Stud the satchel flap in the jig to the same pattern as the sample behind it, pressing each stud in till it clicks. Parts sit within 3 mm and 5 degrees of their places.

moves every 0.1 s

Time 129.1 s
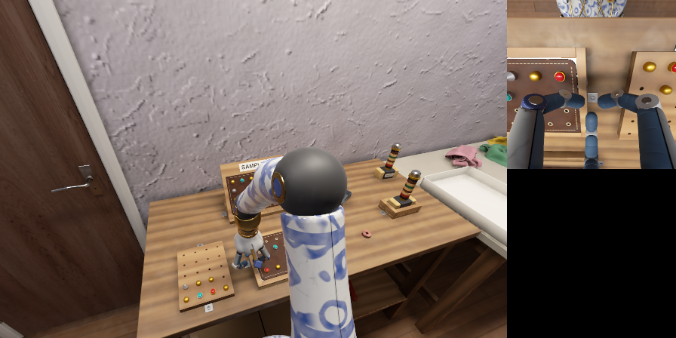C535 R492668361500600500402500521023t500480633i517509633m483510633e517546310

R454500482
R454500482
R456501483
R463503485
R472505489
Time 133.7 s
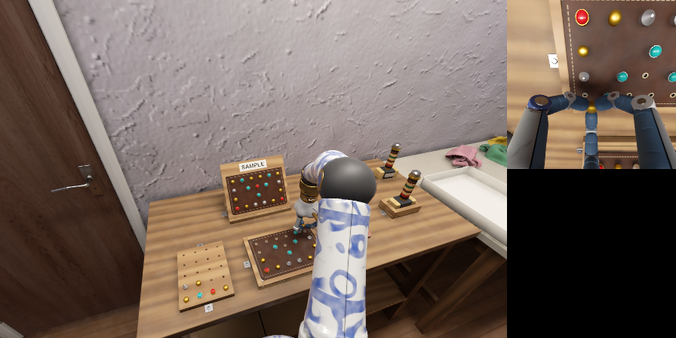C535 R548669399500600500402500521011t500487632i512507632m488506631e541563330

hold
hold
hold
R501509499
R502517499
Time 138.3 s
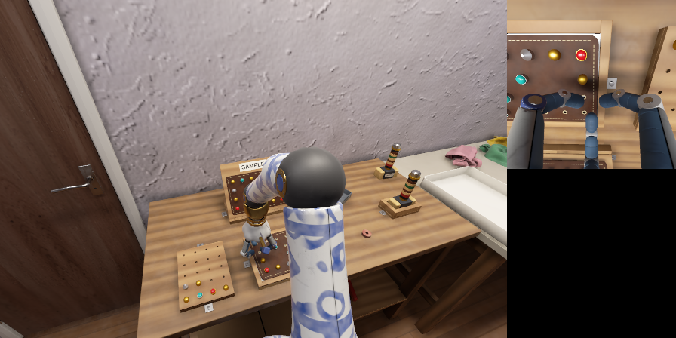C535 R501668372501600501402500521025t500480633i518510633m482510633e519549315

R454500474
R454501475
R454501475
R454501475
R454501475
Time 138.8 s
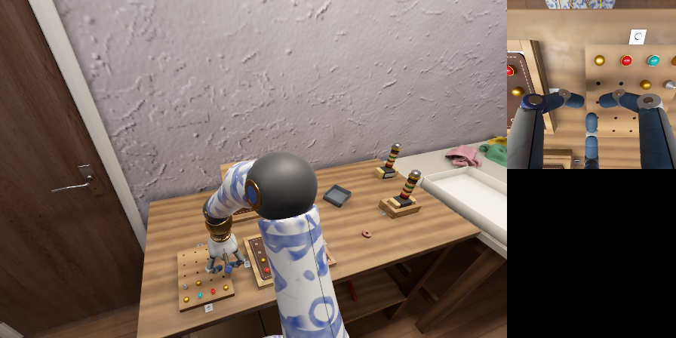C535 R473669357500600500402500521025t500480633i518510633m482510633e508548310

R455502476
R462502479
R471502484
R484501491
hold
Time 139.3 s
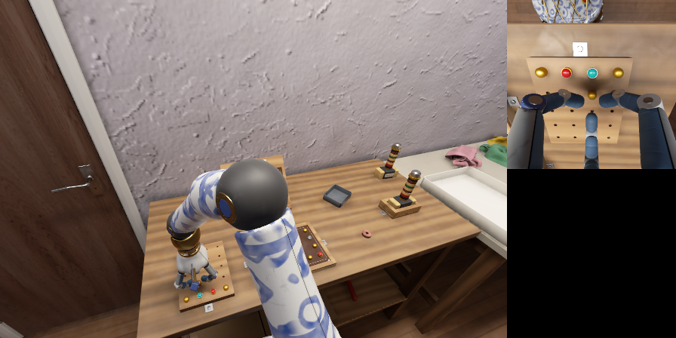C535 R455669346500600500402500521025t500480633i518510633m482510633e499550308

hold
hold
R501510500
R501519500
R500518500
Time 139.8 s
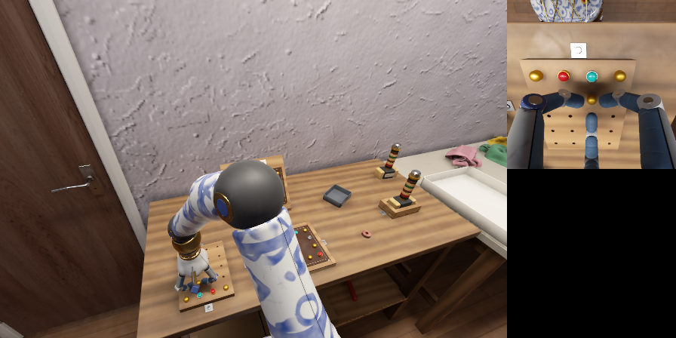C535 R455673346500600500402500521025t500480633i518510633m482510633e498552310

R500512500t500503500i497498500m502498500
R500506500t500506500i495497500m504497500
R500503500m504497500
Rt500504500i495497500m504498500
Rt500504500i496498500m504498500
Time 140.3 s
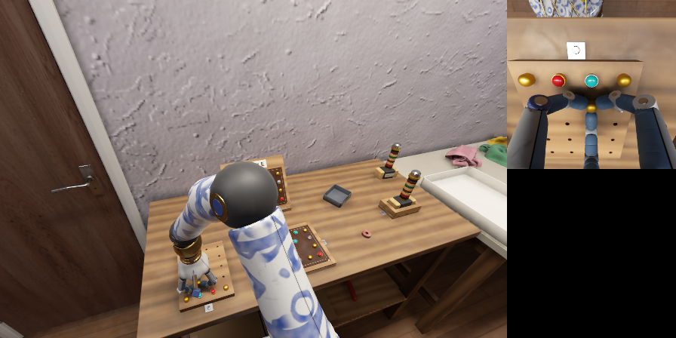C535 R455677346500600500402500521014t500486633i513508633m486508632e496553312

Rt500499500i500500501m502499500
Rt500502498i496497497m505498497
Rt500506495i491495493m509495493
Rt500509493i487493490m513493490
R500497500m512494491
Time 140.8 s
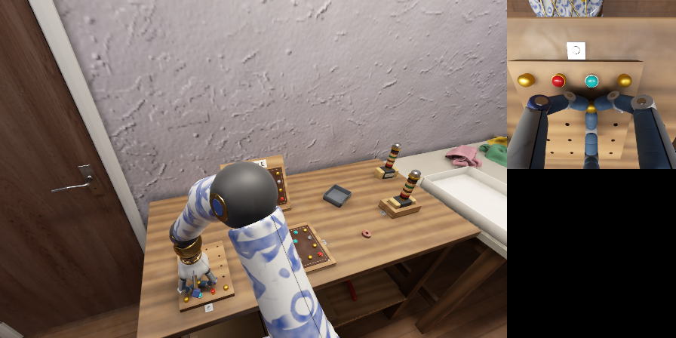C535 R455677346500600500402500521011t500487631i512506631m488507631e496553312

R500493500t500508495m511494492
R500486500
R502480501
R511482506
R522488513
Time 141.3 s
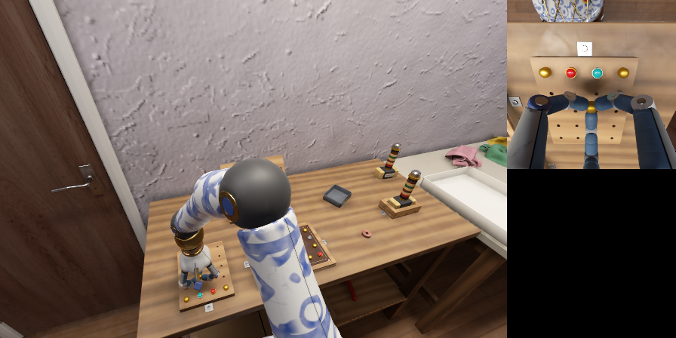C535 R458669348500600500402500521011t500487631i511507631m488506631e500550309

R532493520
R538496523
R541498525
R542499525
R542500525
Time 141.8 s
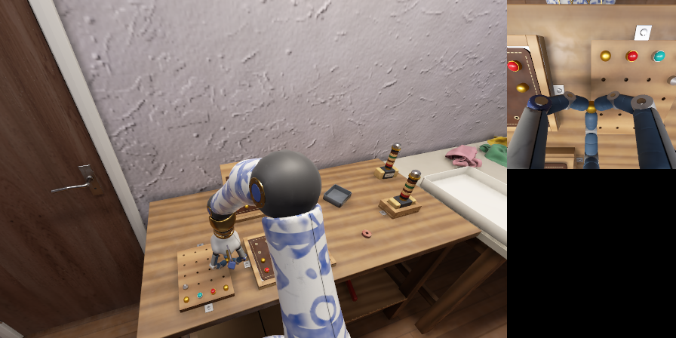C535 R480668362500600500402500521011t500487631i511507631m488506631e510548312

R542500525
R541500526
R541499526
R541500525
R542500525
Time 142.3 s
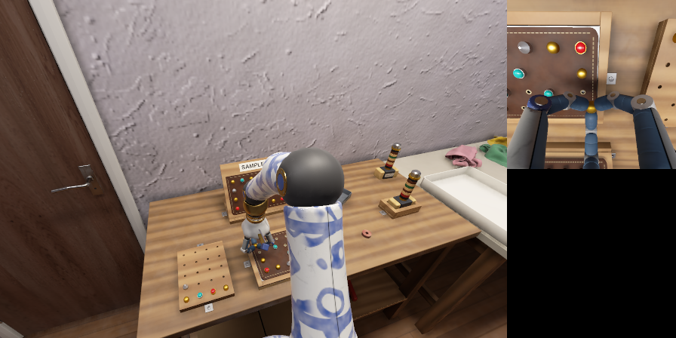C535 R503668376500600500402500521011t500487631i511507631m488506631e520550317

R542500526
R541501525
R541502525
R540502525
R534502521
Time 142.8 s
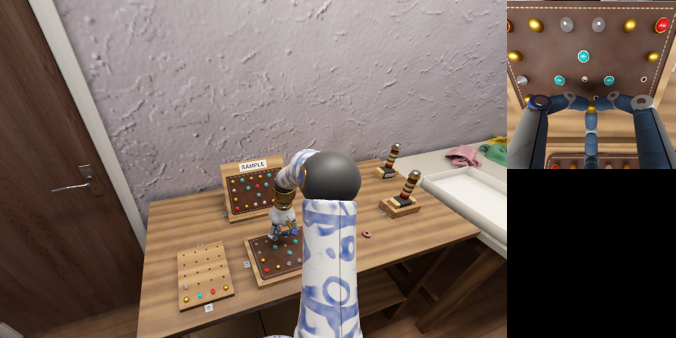C535 R523668389500600500402500521011t500487631i511507631m488506631e530556325

R526502516
R514502509
hold
hold
hold
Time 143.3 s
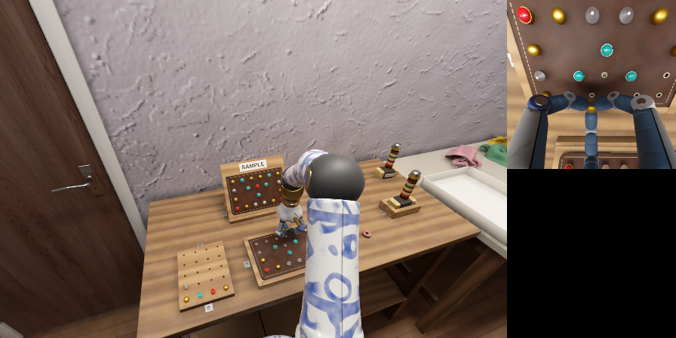C535 R530669393500600500402500521011t500487631i511507631m488506631e533559327

R500508500
R500517500
R499518500
R500513500
R500506499
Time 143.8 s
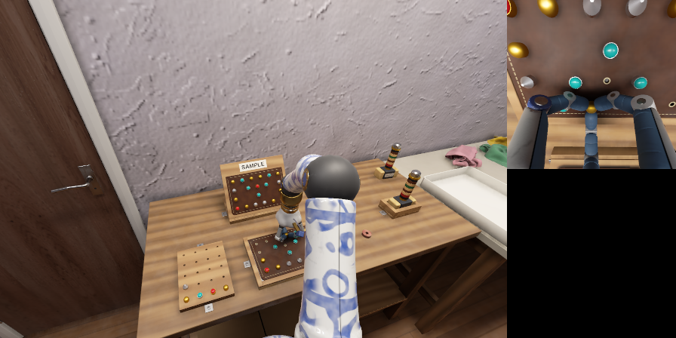C535 R530676393500600500402500521011t500487631i511507631m488506631e533562330

Ri489493492m511493492
R500500500
hold
Rt500506496i491494494m509495494
Rt500502499i497498498m503498498
R500499500t500499500i501500500m499500500
Rt500498500i501501500m499501500
Rt500498500i501501500m498501500
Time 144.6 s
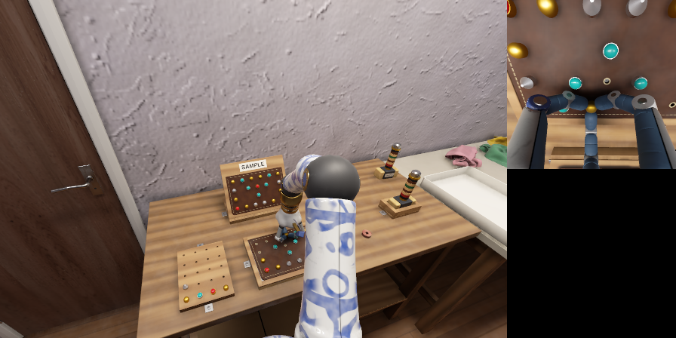C535 R530676393500600500402500521014t500485632i513507632m487507632e533562330

R500499500t500498500i502501500m498501500
R500498500t500496500i504502500m496502500
R500495500t500496500i504502500m497502500
R500492500t500503501i498499501m502500501
R500491500t500505501m504499501
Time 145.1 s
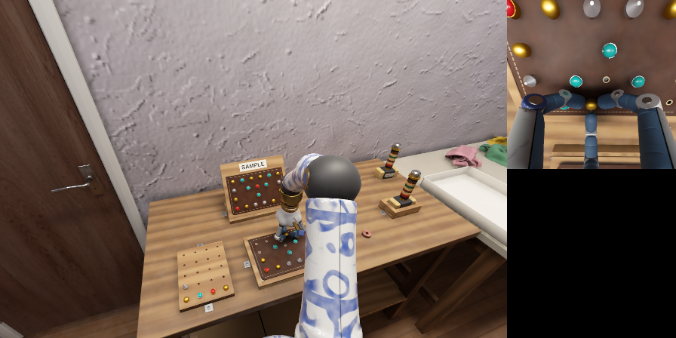C535 R530674393500600500402500521021t500482632i516509632m484509632e533561329

R500492500
Rt500505500i495498500m504497500
R500499500t500504500i495497500m504497500
Rt500505500i495497500m504497500
Rt500505500i495497500m505498500
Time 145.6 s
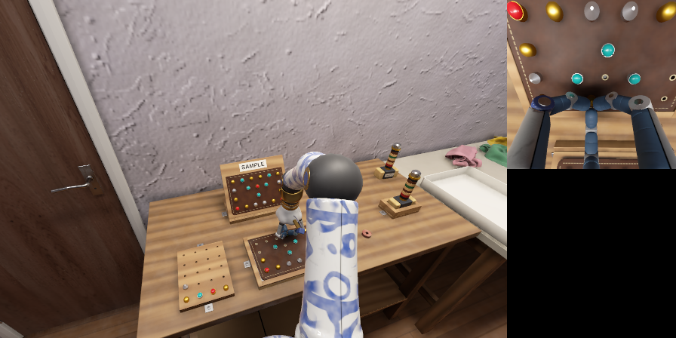C535 R530672393500600500402500521007t500489633i510506633m489506633e533560328

R500502500t500505500i495497500m505498500
R500506500t500505500m505497500
R500511500t500502499i497498498m502499499
R500515500t500505497i493496495m506496495
R501515500t500508494i488493491m511493491
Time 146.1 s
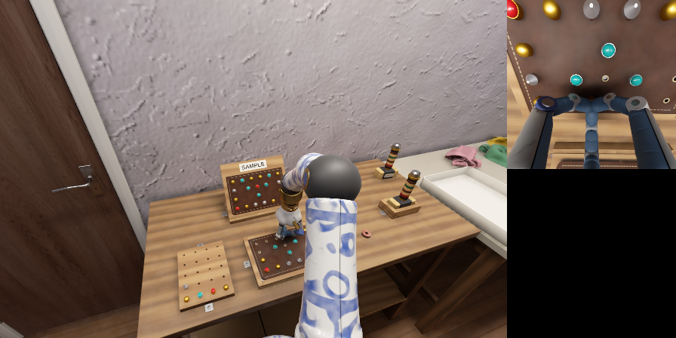C535 R530674394500600501402500521000t500494632i507504632m493504632e533561330

R501514500t500511493i485491489m514492489
Rm514492490
Rt500510495
R501510500t500509495i485492491m514492491
R501499500t500504498i491495495m508495495
R499488499t500493500i502502499m498502499
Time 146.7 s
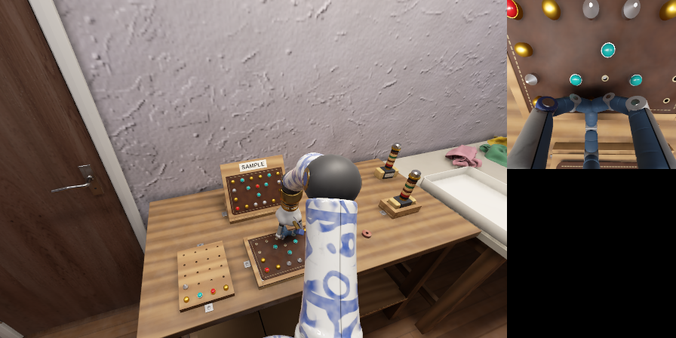C535 R530674393500600501402500521000t500494631i507503632m493504632e533560329

R490484494t500486502i510506500m490506500
R479487487t500486502i511507501m489506501
R468494481t500491501
R461497478t500497500
R459498476
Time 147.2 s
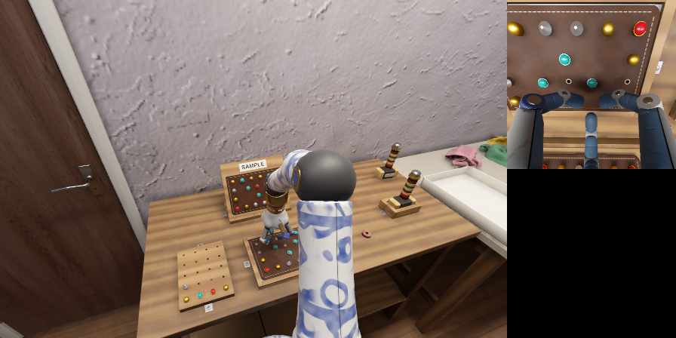C535 R515668384500600501402500521025t500479633i517510633m482510633e527554323

R458499475
R458499476
R459499476
R459499476
R459500476
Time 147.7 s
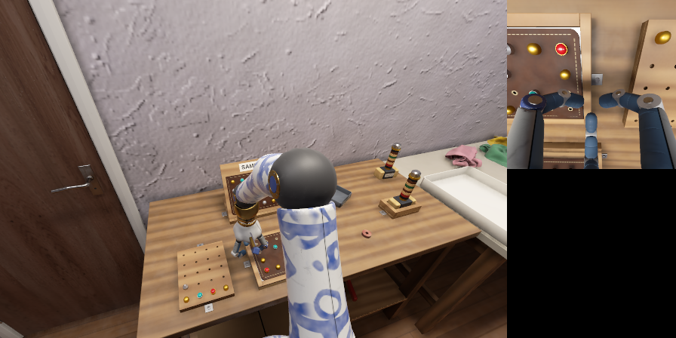C535 R492668371500600501402500521025t500479633i518510633m482510633e517550316

R459500476
R458500476
R458500476
R459501476
R459501476
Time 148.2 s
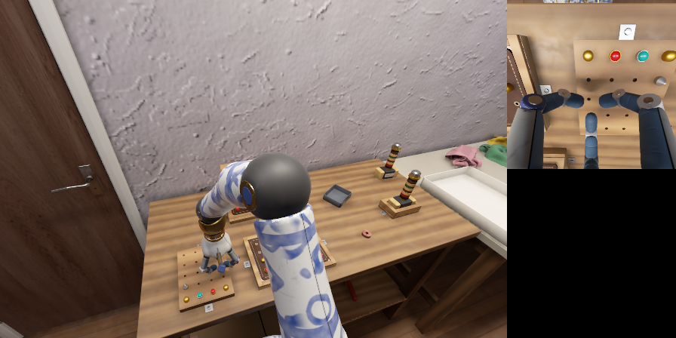C535 R469668357500600500402500521025t500479633i518510633m482510633e507549312

R458501477
R458501477
R460502477e477504492
R466502480e480504493
R474502485
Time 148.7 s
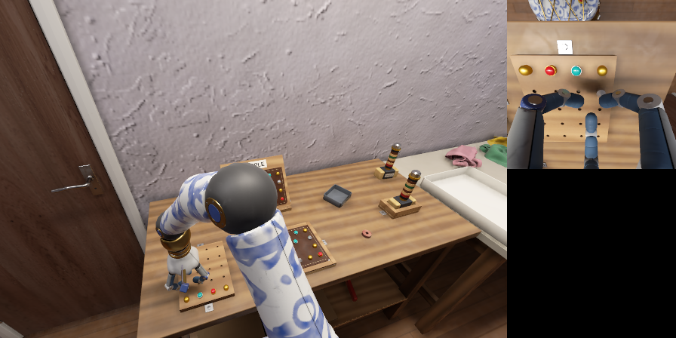C535 R449669345500600500402500521025t500479633i518510633m482510633e496551308

R486502492
R496501497
hold
hold
R500509500
